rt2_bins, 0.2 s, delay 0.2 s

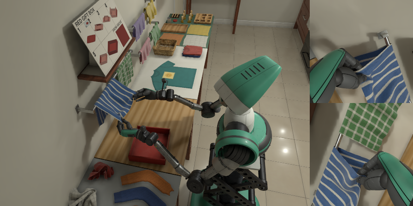R 654 -106 337, 72 69 11, 69 -69 -23, 0, tips 14 45 124, 22 51 126, 2 48 124, -12 47 122, -28 49 110. L 673 99 322, 65 -74 16, -76 -62 20, 0, tips 14 -41 124, 21 -50 125, 4 -47 126, -12 -47 121, -28 -49 110. Base. Camera 189 921 1303, 23 -69 -68, -96 -26 -6

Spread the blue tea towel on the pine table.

0 122 128 137 128 128 128 255 128 128 128 128 128 128 128 128 128 128 128 128 128 128 128 117 129 141 128 134 136 254 128 128 128 128 128 128 128 128 128 128 128 128 128 128 128 128 128 128
